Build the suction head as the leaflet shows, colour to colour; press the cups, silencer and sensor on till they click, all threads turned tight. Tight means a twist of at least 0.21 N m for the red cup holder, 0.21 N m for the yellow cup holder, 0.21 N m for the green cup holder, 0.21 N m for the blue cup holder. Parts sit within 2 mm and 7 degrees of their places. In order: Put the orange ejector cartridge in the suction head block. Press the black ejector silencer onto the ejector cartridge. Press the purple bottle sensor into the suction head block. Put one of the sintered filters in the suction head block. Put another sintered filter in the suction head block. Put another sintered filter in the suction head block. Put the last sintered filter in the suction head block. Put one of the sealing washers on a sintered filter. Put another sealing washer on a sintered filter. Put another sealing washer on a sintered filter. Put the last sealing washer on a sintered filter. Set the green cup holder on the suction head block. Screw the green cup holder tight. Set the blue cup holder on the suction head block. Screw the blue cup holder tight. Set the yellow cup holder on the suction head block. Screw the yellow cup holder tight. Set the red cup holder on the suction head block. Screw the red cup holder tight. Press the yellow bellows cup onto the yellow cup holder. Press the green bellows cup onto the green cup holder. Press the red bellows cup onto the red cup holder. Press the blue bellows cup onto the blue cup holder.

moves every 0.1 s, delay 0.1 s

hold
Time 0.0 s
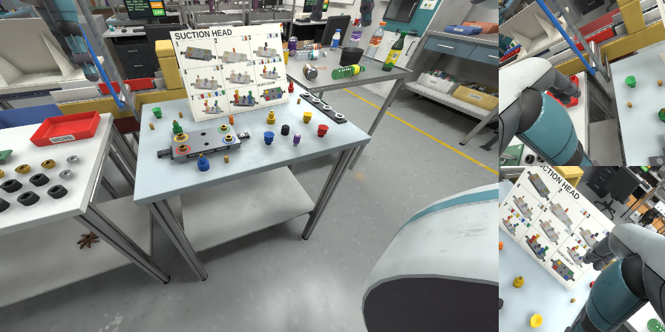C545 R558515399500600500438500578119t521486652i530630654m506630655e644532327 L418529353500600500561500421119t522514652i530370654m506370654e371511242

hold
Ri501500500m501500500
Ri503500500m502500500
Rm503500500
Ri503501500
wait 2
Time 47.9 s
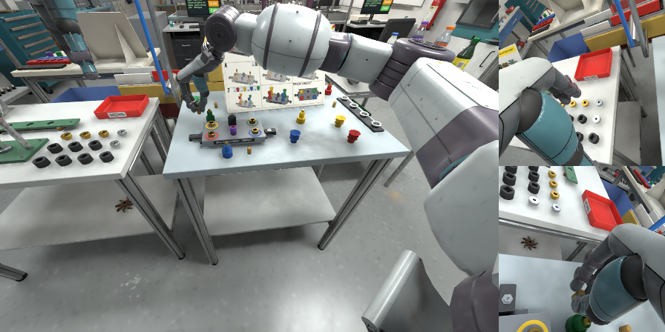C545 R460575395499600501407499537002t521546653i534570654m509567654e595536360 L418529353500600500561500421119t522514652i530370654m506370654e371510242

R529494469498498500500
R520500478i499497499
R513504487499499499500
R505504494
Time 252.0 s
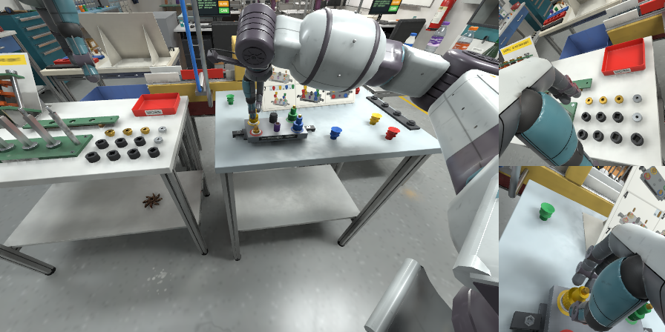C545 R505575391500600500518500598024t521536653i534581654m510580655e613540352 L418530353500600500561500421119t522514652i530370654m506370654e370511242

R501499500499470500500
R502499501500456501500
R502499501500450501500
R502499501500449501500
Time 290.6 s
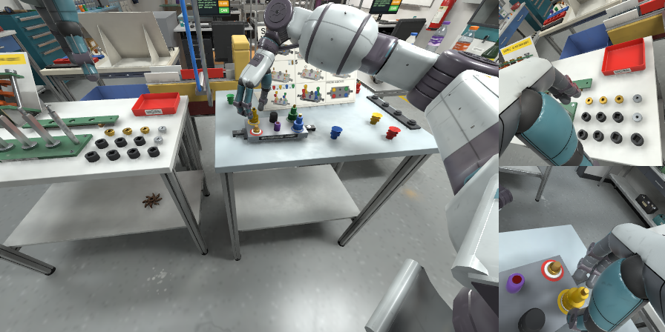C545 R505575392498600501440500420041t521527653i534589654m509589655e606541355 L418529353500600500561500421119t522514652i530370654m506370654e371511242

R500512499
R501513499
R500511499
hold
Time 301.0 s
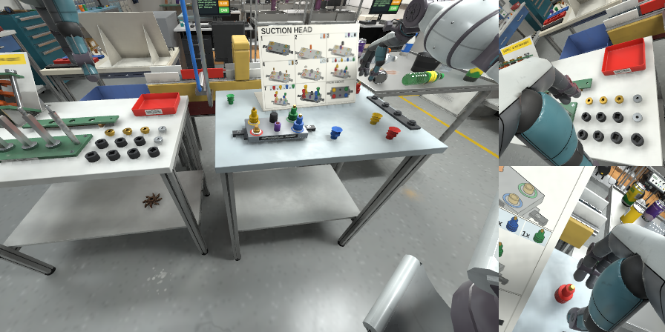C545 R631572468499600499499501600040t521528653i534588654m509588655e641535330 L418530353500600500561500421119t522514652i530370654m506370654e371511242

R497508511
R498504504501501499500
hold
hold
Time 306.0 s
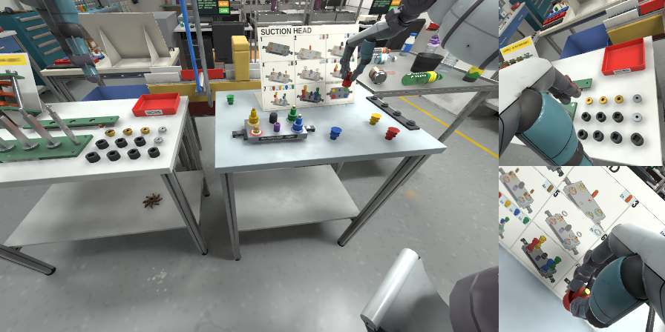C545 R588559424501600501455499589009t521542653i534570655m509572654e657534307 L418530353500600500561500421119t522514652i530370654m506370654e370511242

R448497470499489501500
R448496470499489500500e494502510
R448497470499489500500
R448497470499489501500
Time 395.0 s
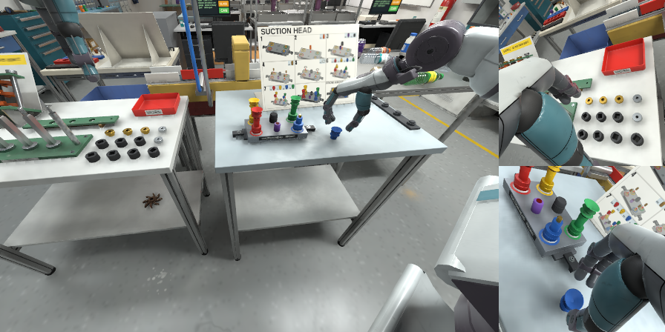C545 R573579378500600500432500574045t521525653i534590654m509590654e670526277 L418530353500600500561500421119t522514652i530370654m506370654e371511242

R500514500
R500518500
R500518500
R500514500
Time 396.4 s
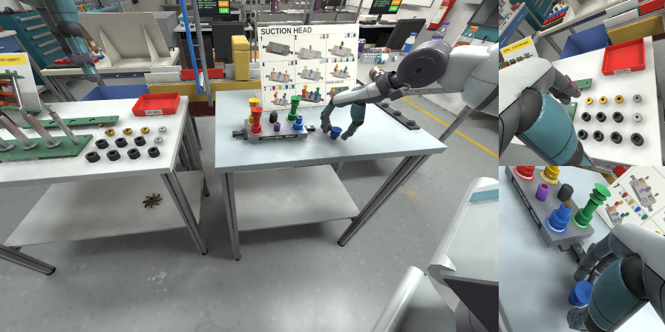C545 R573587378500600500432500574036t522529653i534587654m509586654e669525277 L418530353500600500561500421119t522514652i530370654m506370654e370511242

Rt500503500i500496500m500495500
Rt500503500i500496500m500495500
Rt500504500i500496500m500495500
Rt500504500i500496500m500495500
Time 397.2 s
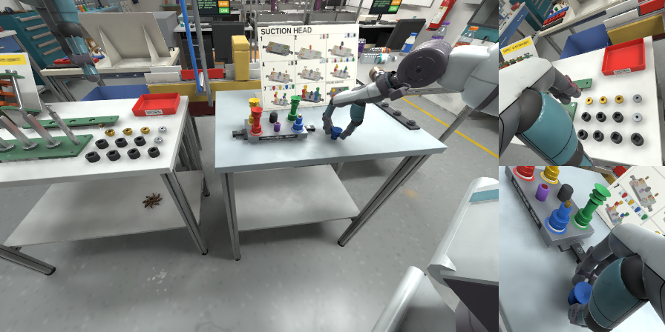C545 R573587378500600500432500574026t522532653i534578655m509579655e669525277 L418530353500600500561500421119t522514652i530370654m506370654e371511242

Rt501517496i499496498m499492497
R500499500t501514497i499498498m500494498
R500492500t501513497i499495498m500493498e501504499
R500483500t501514496i499493498m500492497
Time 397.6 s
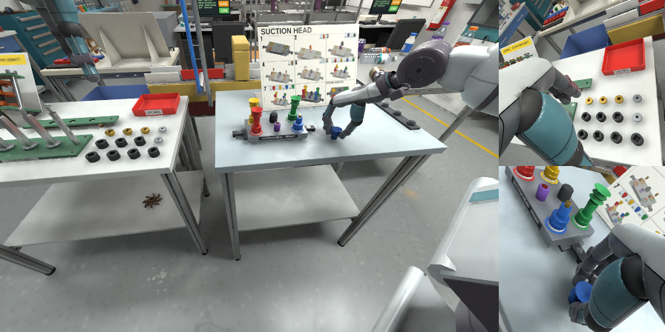C545 R573587378500600500432500574021t522536652i533578654m509577654e669525277 L418530353500600500561500421119t522514652i530370654m506370654e371511242

R498474500500496500500t501515496i499492498m499491497
R495470501500491500500t500516496
R486471502500485500500t500517496i499492498m499491497
R478475502499482500500t501519494i499491497m500490496e493511527
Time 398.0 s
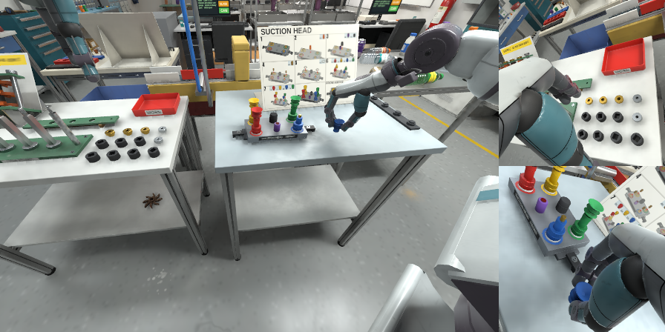C545 R572577378500600501427499568018t523538652i533576654m509576654e669527280 L418530353500600500561500421119t522514652i530370654m506370654e370511243

R472480503499481500500t501521493i499490497m500489495
R470483503499480500500
R468486503500480500500t500521493i498489497m499488495
R467486503500480500500m499488495
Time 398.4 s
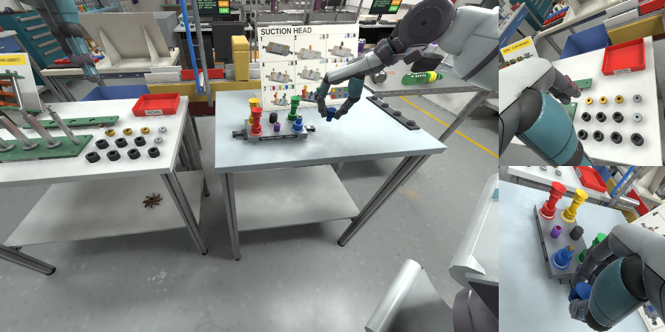C545 R561569379500600500411500546015t523540652i533575654m509575654e664530293 L418530353500600500561500421119t522514652i530370654m506370654e370511242

R467487503500481500500
R468488503499481500500
R471491502499483500500
R475495502500486500500
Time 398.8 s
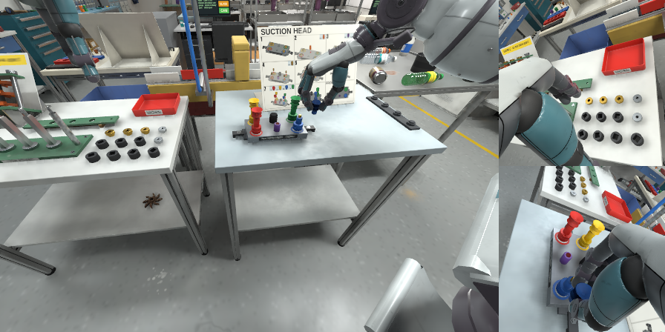C545 R548564380500600500402500521014t523540652i533574654m509574653e657532308 L418530353500600500561500421119t522514652i530370654m506370654e370511242

R482499501500490500500
R488502501500494500500
R494502501
hold
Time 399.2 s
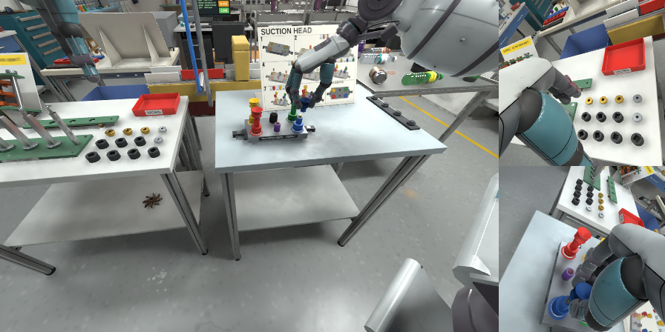C545 R541564381500600500400500508015t523539652i533575654m509575654e653533314 L418530353500600500561500421119t522514652i530370654m506370654e371511242

R500500500
hold
hold
R500504499
R499508498
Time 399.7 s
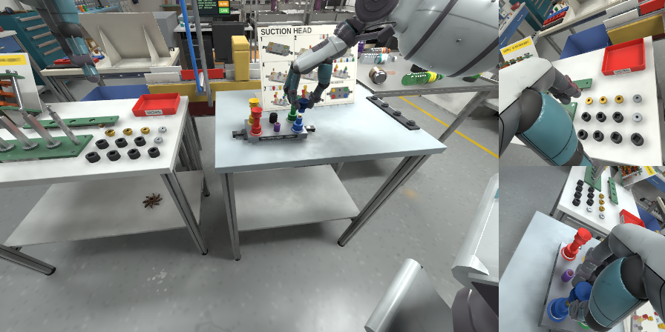C545 R541564381500600500400500508018t522537653i533576654m509576654e653533314 L418530353500600500561500421119t522514652i530370654m506370654e370511242

R499509498
R500508499
R500507500t499525492i499489496
R500508500
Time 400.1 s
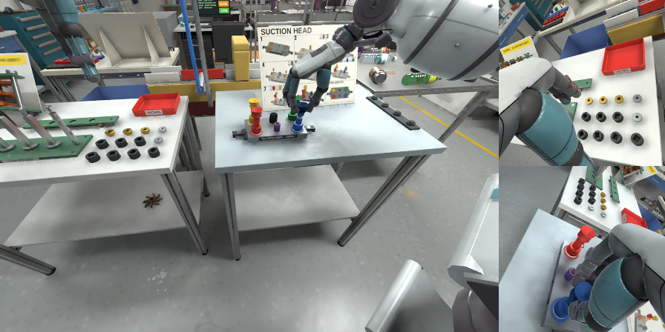C545 R541567380500600500400500508020t522536653i533576654m509576654e654533313 L418530353500600500561500421119t522514652i530370654m506370654e370511242

R500508500
R500507500
R500509500
R500511500
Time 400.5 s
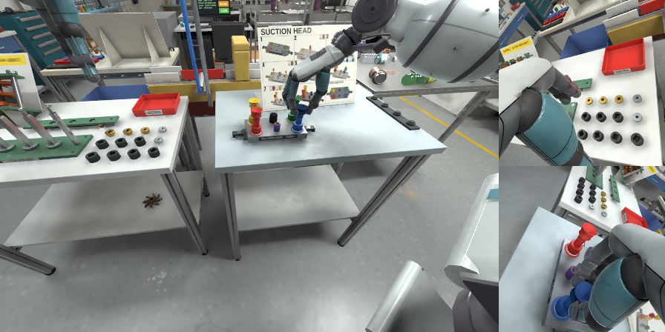C545 R541569381500600501400499508020t521536653i535576654m509576654e654533313 L418530353500600500561500421119t522514652i530370654m506370654e370511243

R500513500
R500514500t503526492m499487495
R500514500
hold
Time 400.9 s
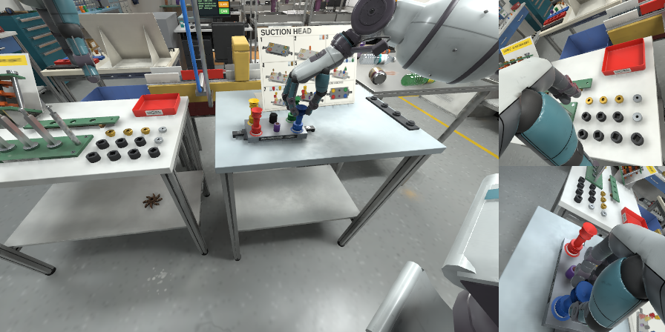C545 R541569381499600501400499508020t521536653i534575654m508576654e654533314 L418530353500600500561500421119t522514652i530370654m506370654e370511243

hold
R500510500
R500505500
R500501500
R500497500
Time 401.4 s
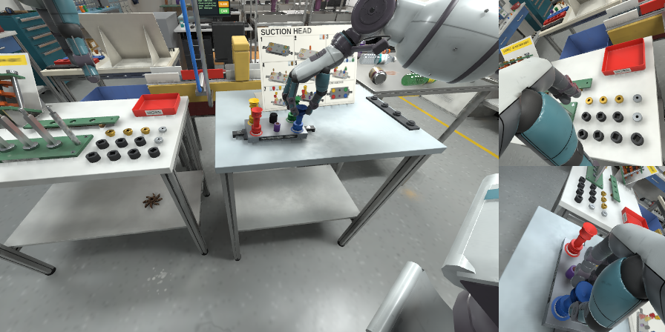C545 R541569381500600500400500508020t521536653i535576654m508576654e654532313 L418530353500600500561500421119t522514652i530370654m506370654e370511242

hold
hold
R500497499
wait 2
Rt501513497i499494499m500493498
Rt499500500i500499500m500499500
Rt500499500i500501500m500501500
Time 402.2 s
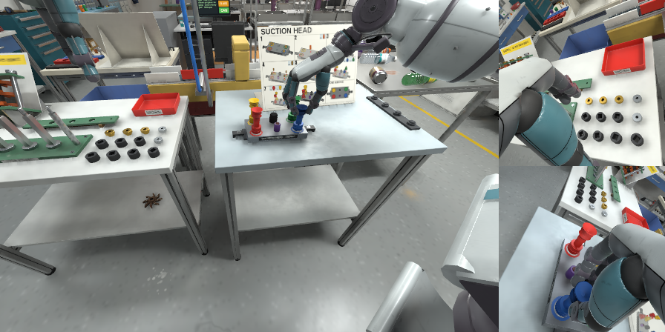C545 R541568380500600500400500508021t521535653i535576655m508577655e654532313 L418530353500600500561500421119t522514652i530370654m506370654e370511242

hold
Rt500500499i500501499m500501499
Ri500501499m500501499
Rt501496500i500506500m500505500
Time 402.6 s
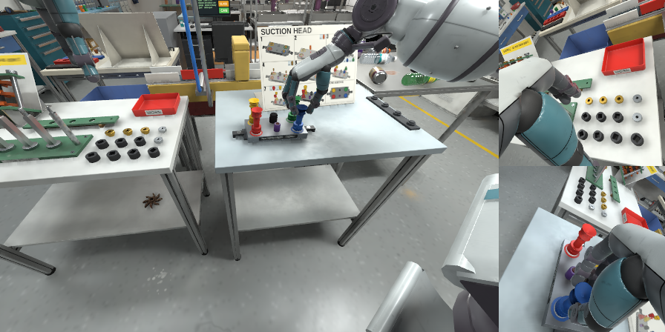C545 R541568380500600500400500508025t521533653i535578654m508579655e654532313 L418530353500600500561500421119t522514652i530370654m506370654e370511242

Rt501492500i499509501m500510500
Rt500490500i499512501m501512500
Ri499510500m501509500
hold
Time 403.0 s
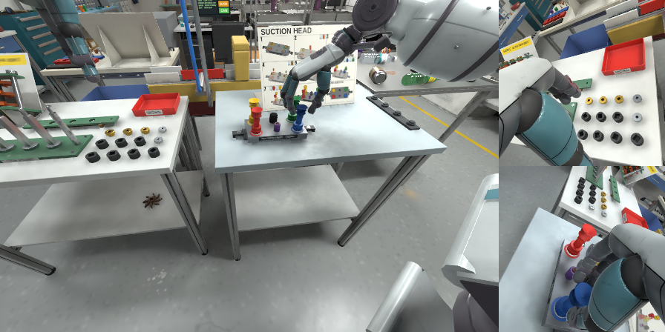C545 R541568380500600500400500508044t522525653i534589655m509590654e654532313 L418530353500600500561500421119t522514652i530370654m506370654e370511242

Rt500499500
hold
hold
R500497500
R500490500
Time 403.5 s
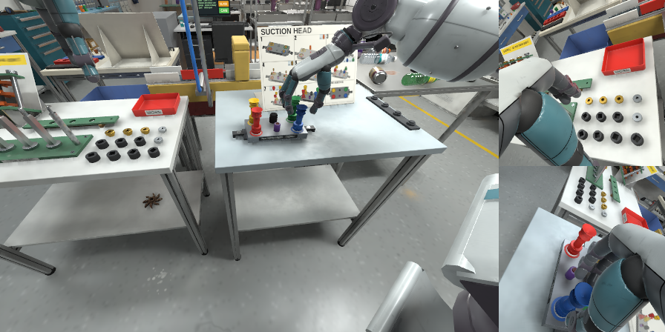C545 R541568380500600500400500508049t521523653i534593654m509593655e654532313 L418530353500600500561500421119t522514652i530370654m506370654e370511242

R503479499e498503503
R509470498
R518464495
R527462492
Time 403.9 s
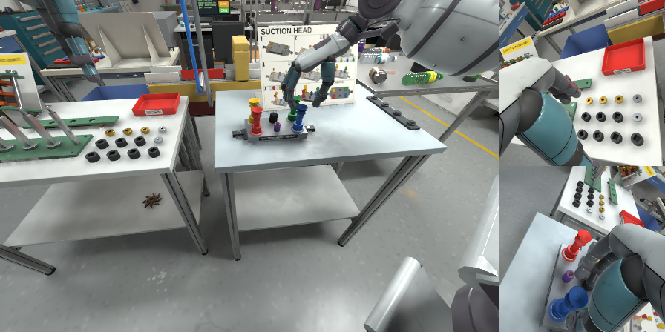C545 R543559380500600500400500508049t521523653i534593654m509593655e654533313 L418530353500600500561500421119t522514652i530370654m506370654e371511242

R530465491
R529471492
R523481494
R517491496
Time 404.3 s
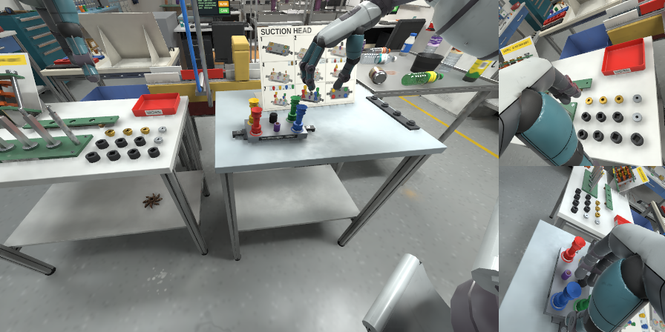C545 R554546377499600501400499508049t521523653i534593654m509593655e658532307 L418530353500600500561500421119t522514652i530370654m506370654e370511242

R510498497
hold
hold
hold
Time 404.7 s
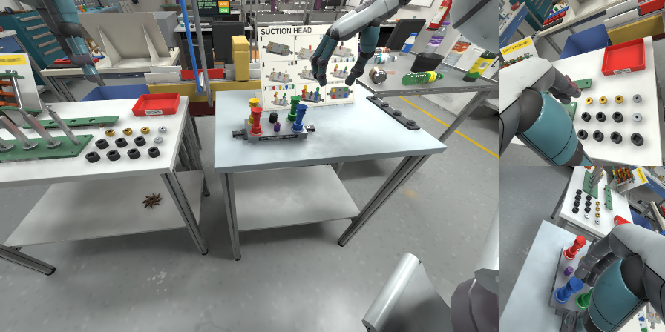C545 R558544375500600500400500508049t521523653i534593654m509593655e659532305 L418530353500600500561500421119t522514652i530370654m506370654e370511242

hold
hold
hold
hold
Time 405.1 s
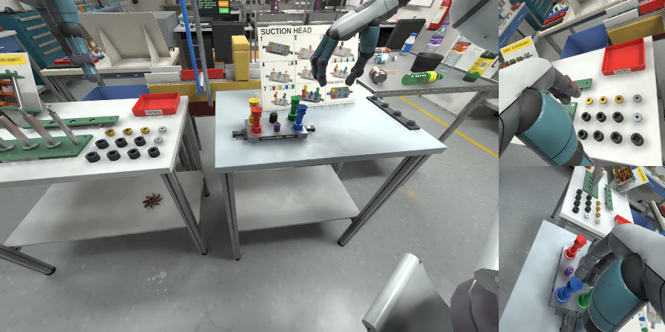C545 R558544375500600500400500508049t521523653i534593654m509593655e659532305 L418530353500600500561500421119t522514652i530370654m506370654e370511242

hold
hold
hold
hold
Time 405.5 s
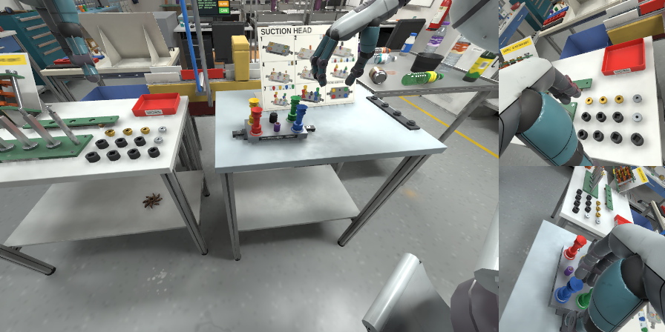C545 R558544375500600500400500508049t521523653i534593654m509593655e659532305 L418530353500600500561500421119t522514652i530370654m506370654e370511242

done
